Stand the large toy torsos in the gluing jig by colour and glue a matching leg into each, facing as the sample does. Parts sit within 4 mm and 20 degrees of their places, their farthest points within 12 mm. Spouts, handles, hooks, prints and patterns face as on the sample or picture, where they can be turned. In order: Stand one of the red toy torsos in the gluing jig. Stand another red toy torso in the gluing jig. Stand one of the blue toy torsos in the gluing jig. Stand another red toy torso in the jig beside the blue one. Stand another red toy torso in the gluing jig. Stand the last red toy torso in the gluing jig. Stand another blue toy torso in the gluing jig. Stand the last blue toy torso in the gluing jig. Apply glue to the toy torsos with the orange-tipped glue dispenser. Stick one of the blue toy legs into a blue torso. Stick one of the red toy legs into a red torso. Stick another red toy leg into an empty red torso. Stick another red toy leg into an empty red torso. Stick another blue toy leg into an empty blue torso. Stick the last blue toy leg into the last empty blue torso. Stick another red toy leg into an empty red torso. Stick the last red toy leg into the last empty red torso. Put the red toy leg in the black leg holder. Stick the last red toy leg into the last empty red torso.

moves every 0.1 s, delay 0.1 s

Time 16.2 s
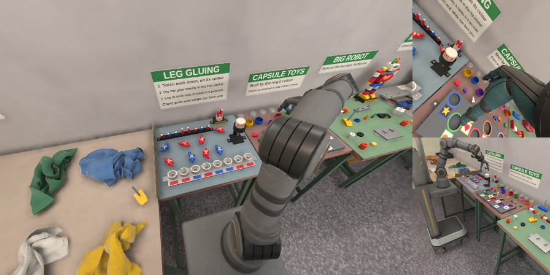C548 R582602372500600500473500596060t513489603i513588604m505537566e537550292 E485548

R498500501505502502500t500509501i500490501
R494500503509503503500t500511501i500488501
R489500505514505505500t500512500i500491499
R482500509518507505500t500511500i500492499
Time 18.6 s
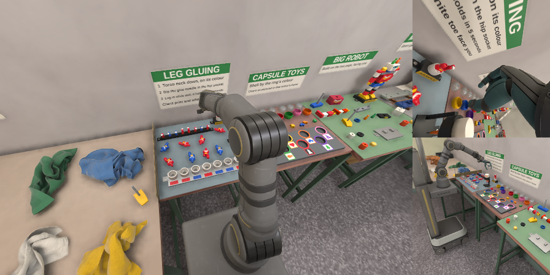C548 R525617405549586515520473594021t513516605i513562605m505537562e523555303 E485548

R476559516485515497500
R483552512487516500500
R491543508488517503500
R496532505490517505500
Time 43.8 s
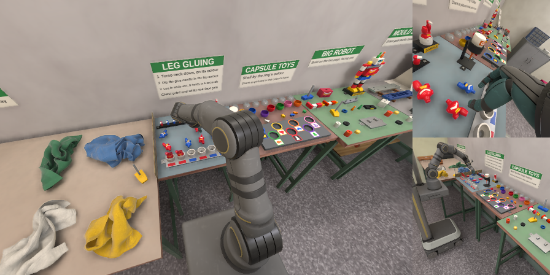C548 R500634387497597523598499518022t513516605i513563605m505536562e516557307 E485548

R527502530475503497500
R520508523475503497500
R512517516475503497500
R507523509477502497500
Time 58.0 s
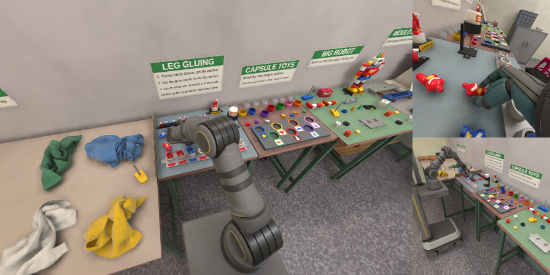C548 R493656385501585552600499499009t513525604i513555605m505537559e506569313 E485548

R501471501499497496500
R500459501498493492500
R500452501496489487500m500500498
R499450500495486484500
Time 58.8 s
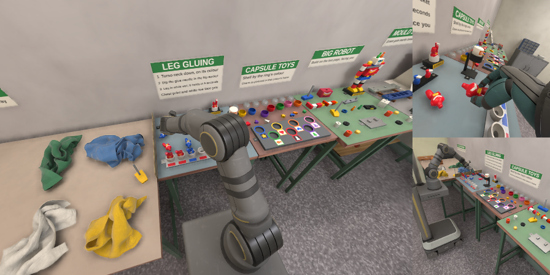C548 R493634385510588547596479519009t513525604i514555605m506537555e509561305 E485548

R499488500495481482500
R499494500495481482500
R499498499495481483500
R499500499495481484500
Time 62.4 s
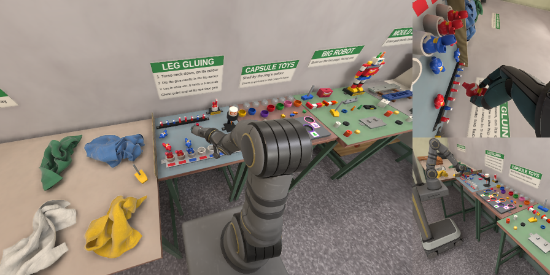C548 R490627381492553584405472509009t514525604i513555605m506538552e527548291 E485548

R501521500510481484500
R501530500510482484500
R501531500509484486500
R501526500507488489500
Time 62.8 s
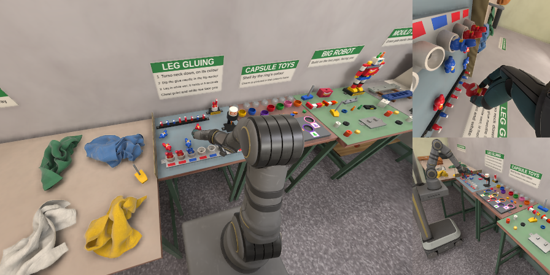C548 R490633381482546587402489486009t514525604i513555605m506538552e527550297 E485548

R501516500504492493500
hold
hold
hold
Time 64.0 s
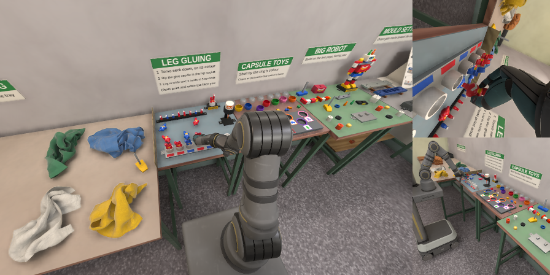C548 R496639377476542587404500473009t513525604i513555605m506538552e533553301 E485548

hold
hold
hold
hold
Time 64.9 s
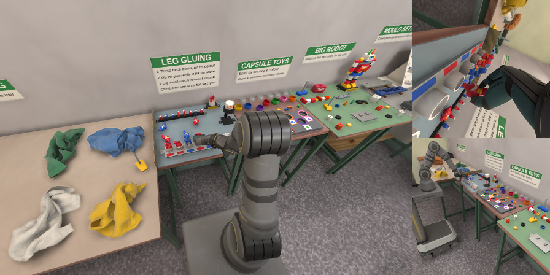C549 R490643377477543588403500475010t513524604i513555605m506538552e526556299 E485548

R501516501501500494500t500506499i501494499
R501514500502500493500t500505499m500499501
R501511500i501495499m500499502
R501509500500500499500
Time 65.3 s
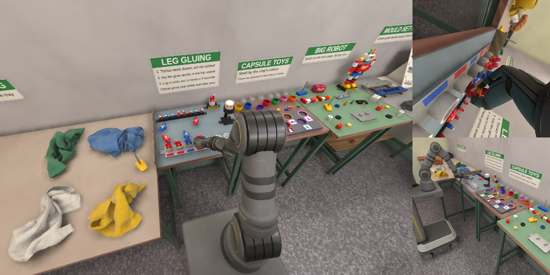C549 R490648377480542588403506476010t512524604i513556605m506538553e526558302 E485548

R502508500t503504500m500500502
Rt504502500i501494499m500500502
Rt505502500
hold
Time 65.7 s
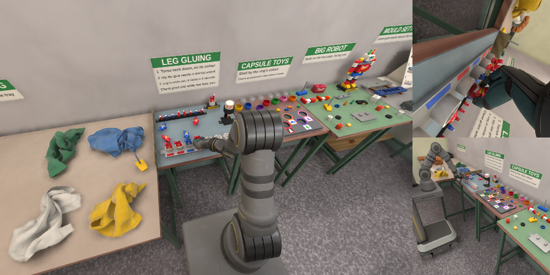C548 R496646378479542589404507475010t509525604i512559606m506537555e532555304 E485548

Rt505502500m500500501
hold
R503501501
R503498501t505502500m500500501
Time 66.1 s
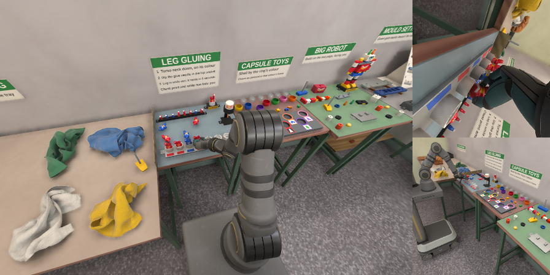C548 R496646378479542589404506475011t510525604i512560606m506537556e532555304 E485548

R503491501499501501500
R502482501499501502500
R501478500499500504500
R500480500499500504500
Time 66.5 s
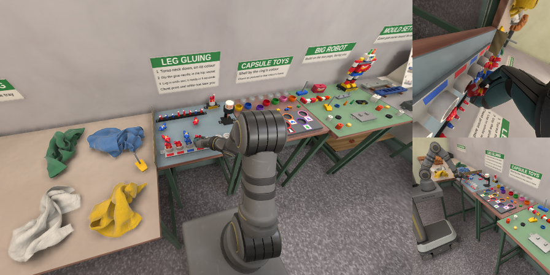C549 R490646377480542589403505476011t514524605i513557606m506537557e526557301 E485548

R499488500499500504500
hold
hold
hold
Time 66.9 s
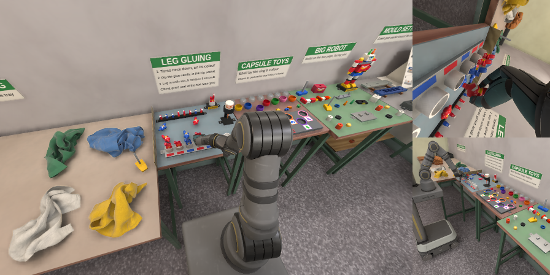C549 R490642377479542588403501476011t514523605i513557606m506537557e526555298 E485548

hold
R500503501500500501500
R499508501500501501500
R499513501500501500500
R499516501500501498500t499504499
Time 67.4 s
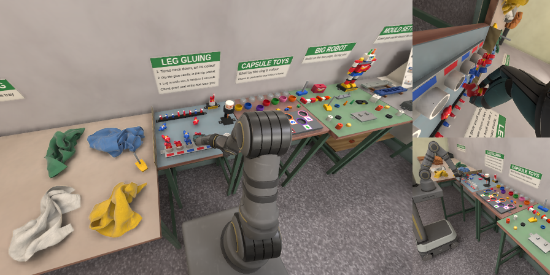C549 R490643377479542588403500476011t514523605i513557606m506537557e526556299 E485548

R500516501501500495500
R501514501502500493500
R501511500501500495500
R501509500500500499500
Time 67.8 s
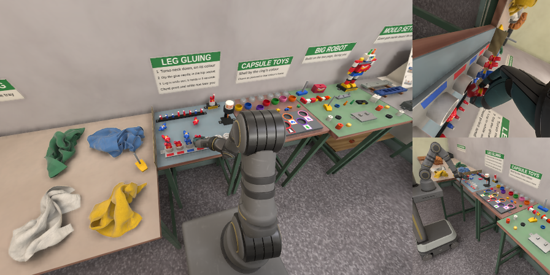C549 R490648377481542589403504477011t513523605i513556606m506537557e525558302 E485548

R502507500
hold
hold
hold
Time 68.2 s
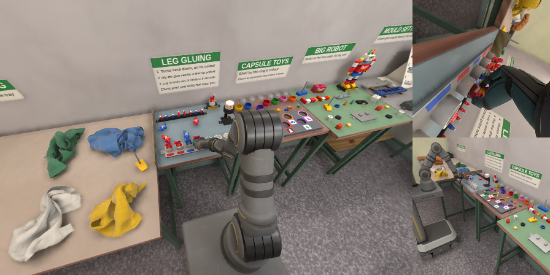C548 R496647378480542589403505476011t510525604i512559606m506537557e532556305 E485548

R502499501
R502494501
R502485501499501502500t504502500
R502478500499500503500
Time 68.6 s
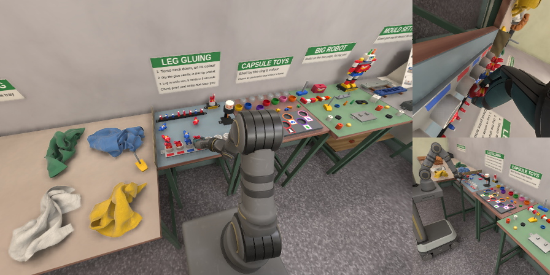C548 R496646378480542589403505476011t511524604i512558606m506537557e532555304 E485548

R500478500499500504500
R499485500499500504500
R499492500
hold
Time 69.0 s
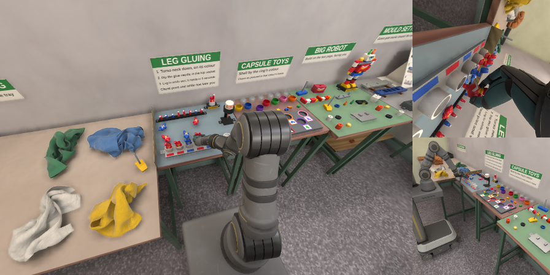C549 R490643377480542588403501477011t513523605i513557606m506537557e526556299 E485548

R500498500500500501500
hold
hold
hold
R502505500500501502500
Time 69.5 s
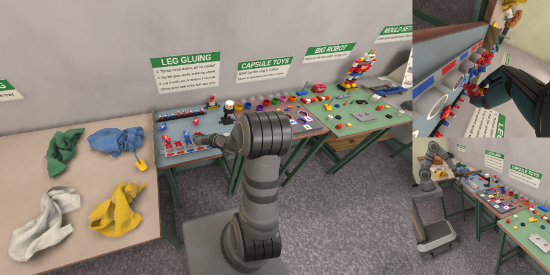C549 R490642377479542588403500477011t513523605i513556606m506537557e526556298 E485548

R503510499500501503500
R503515499
R502517500501501499500
R501516500502501496500
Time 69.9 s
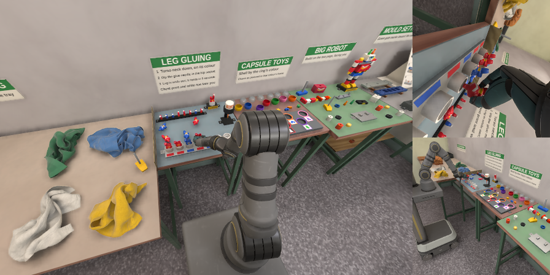C549 R490645377479542588402497478011t513523605i513556606m506537557e526557301 E485548

R501515500502500493500
R501512500501500495500
R502510500500500499500
hold
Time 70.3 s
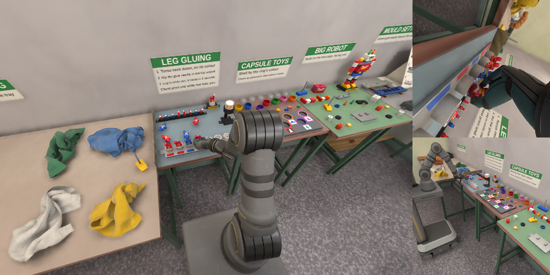C548 R497646378480540589403503477012t511524605i512558606m506537557e533556304 E485548

hold
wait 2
Ri501495499
Rt500501500i500498500
Rt500499500i500501500
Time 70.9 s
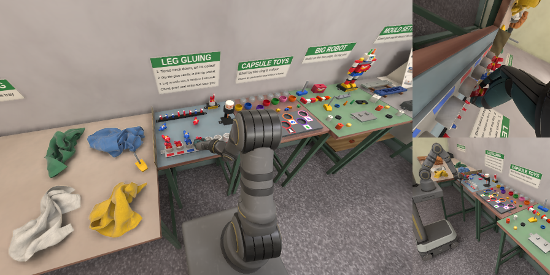C549 R490651377481541589402502478011t513524605i512558606m506537557e526560305 E485548

Rt500498500i500501500
Rt500497500i500501500
Rt500497500i500502500
Rt500494500i500505500m500500501
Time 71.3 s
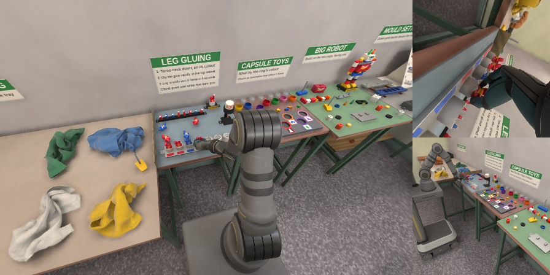C549 R491651377481541589402502478014t512522605i512560606m506537557e526560305 E485548

Rm500499503
Ri500501500m500500504
hold
Rm500500502
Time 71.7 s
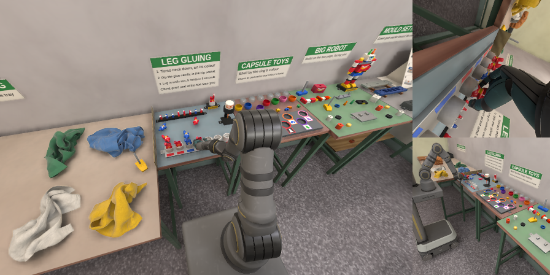C549 R491651377481541589402502478021t512517605i512564606m506536560e526560305 E485548

Rm500500502
hold
hold
hold
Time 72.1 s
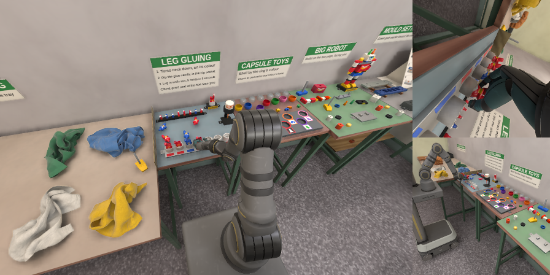C549 R491651377481541589402502478021t512516605i512563606m506536562e526560305 E485548

hold
hold
R501497495
R502494490
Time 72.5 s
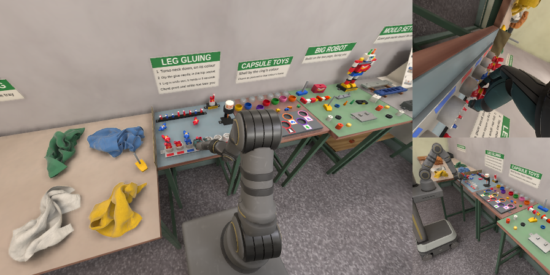C549 R491651377481541589402502478021t512516605i512563606m506537562e526560305 E485548

R503485487
R503477489499500500500
R502470493495502500500
R501468497489503501500
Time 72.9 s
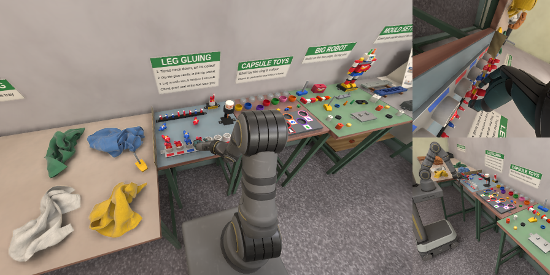C549 R491647373481541589402502478021t512516605i512563606m506537562e526556300 E485548

R500473502483505501500
R500480506479506501500
R500488511476507501500
R500493514475508501500
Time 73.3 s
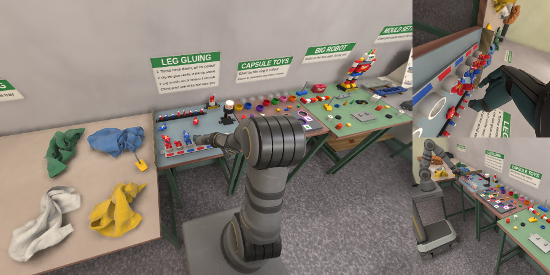C548 R498636374484554582402498482021t512516605i512563606m506537562e534549291 E485548

R501496518475508501500
R501497522475508501500
R501498526474508501500
R501498529474508501500
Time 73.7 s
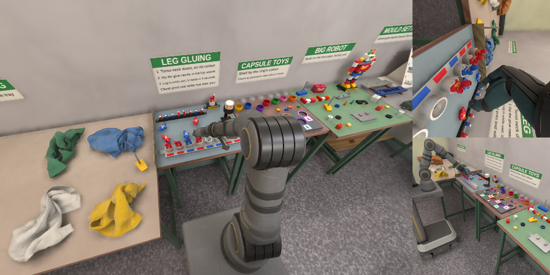C549 R492638377490575566401494492021t512516605i512563606m506537562e527552291 E485548

R502498531474508501500i501499499
R502498532474508501500
R502499531474508501500
R502499528474508501500
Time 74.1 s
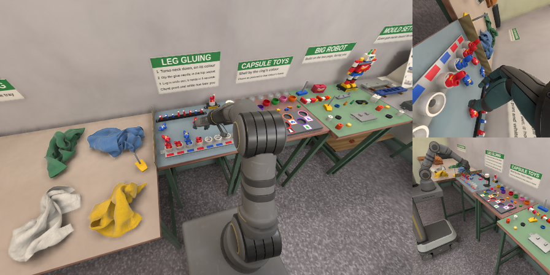C549 R492637386493590543400492502021t512516605i513562605m506537562e524557301 E485548

R502500524475508501500
R502500521475508501500
R502501517475508501500
R501504514475508501500
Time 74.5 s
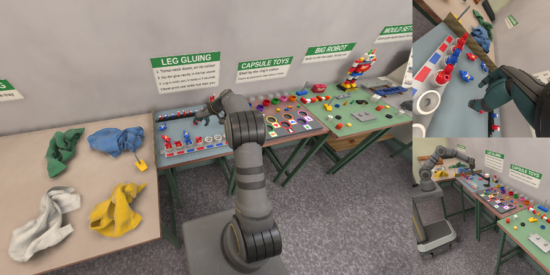C549 R492638394495599516401493513021t512516605i513562605m506537562e522567313 E485548

R501514510475507501500
R501523507475507501500
R501526504478506501500
R501523502483505501500
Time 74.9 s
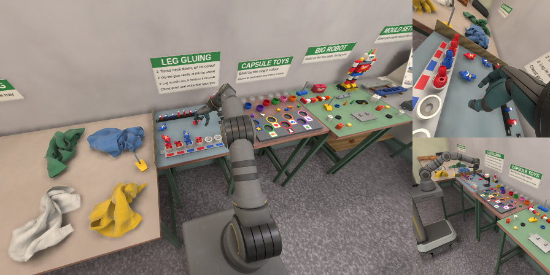C549 R493641397494599488403497522021t512516605i513562605m506537562e521580323 E485548

R501514501489504501500
R500507500
hold
hold
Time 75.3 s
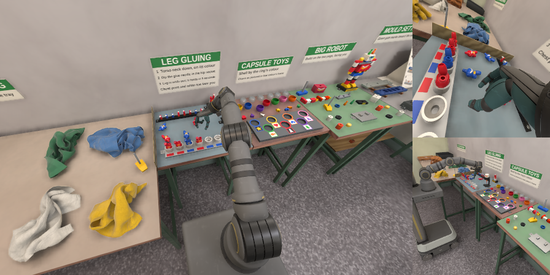C549 R493647397492596473404500527021t512516605i513562605m506537562e522591328 E485548

hold
B501500500
B509500500
B524500500
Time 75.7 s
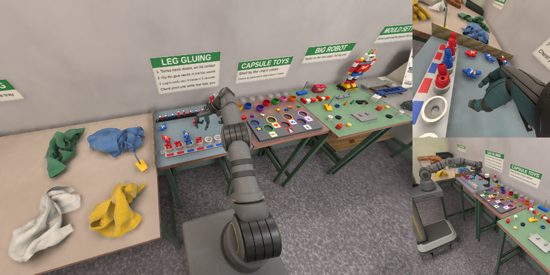C549 R493647397492596472404500528021t512516605i513562605m506537562e522591328 E485548

B539500500
B549500500
B551500500
B547500500
